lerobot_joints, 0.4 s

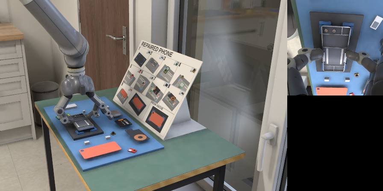R joints -16 50 -21 98 16 43 -35, 632 5 39, 1 0 -100, 100 9 1, 48, tips 0 -37 159, 30 107 170, 0 34 161, -30 107 170. Torso joints 798. Base. Camera 408 -1069 553, 38 85 -36, 91 -40 0
{"j1.pos": -16.1, "j2.pos": 49.6, "j3.pos": -20.7, "j4.pos": 97.9, "j5.pos": 15.7, "j6.pos": 42.7, "j7.pos": -35.4, "grip.pos": 32, "thumb_x.pos": 0.0, "thumb_y.pos": -37.3, "thumb_z.pos": 158.8, "index_x.pos": 30.3, "index_y.pos": 107.4, "index_z.pos": 170.2, "middle_x.pos": 0.0, "middle_y.pos": 34.0, "middle_z.pos": 160.5, "ring_x.pos": -30.3, "ring_y.pos": 107.4, "ring_z.pos": 170.2, "t1.pos": 798.1, "forward.pos": 0.0, "left.pos": 0.0, "turn_left.pos": 0.0}

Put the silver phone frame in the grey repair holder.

{"j1.pos": -15.4, "j2.pos": 49.9, "j3.pos": -20.2, "j4.pos": 97.6, "j5.pos": 15.9, "j6.pos": 42.8, "j7.pos": -36.0, "grip.pos": 22, "thumb_x.pos": 0.0, "thumb_y.pos": -34.4, "thumb_z.pos": 157.5, "index_x.pos": 30.3, "index_y.pos": 107.1, "index_z.pos": 170.4, "middle_x.pos": 0.0, "middle_y.pos": 29.4, "middle_z.pos": 158.7, "ring_x.pos": -30.3, "ring_y.pos": 107.1, "ring_z.pos": 170.4, "t1.pos": 798.0, "forward.pos": 0.2, "left.pos": 0.0, "turn_left.pos": 0.0}
